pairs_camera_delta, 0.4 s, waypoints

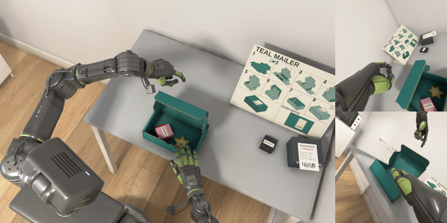R 62 240 1328, -9 -2 100, -19 -98 -3, 30, tips 55 104 74, 27 144 96, 4 153 102, -18 145 97, -40 123 85. L -2 -95 1204, 11 46 88, -86 49 -15, 0, tips 33 -78 94, 29 -110 121, 5 -40 64, -10 -38 59, -22 -37 55. Base. Camera 2136, 1 -48 -88

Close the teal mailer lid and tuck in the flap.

R: position x=+0 y=+0 z=+0 rotation rx=+0.0 ry=+0.1 rz=+0.0 grip=-1 thumb thumb_x=+0 thumb_y=+0 thumb_z=+0 index index_x=+0 index_y=-1 index_z=+0 middle middle_x=+0 middle_y=+0 middle_z=+0 ring ring_x=+0 ring_y=+0 ring_z=+0 little little_x=+0 little_y=+0 little_z=+0 | L: position x=-5 y=+23 z=-1 rotation rx=-1.2 ry=-5.1 rz=+6.1 thumb thumb_x=+0 thumb_y=+0 thumb_z=+0 middle middle_x=+0 middle_y=-1 middle_z=+1 ring ring_x=+0 ring_y=-1 ring_z=+0 little little_x=+0 little_y=+0 little_z=+0 | base forward=+0 left=+0 turn_left=+0.0
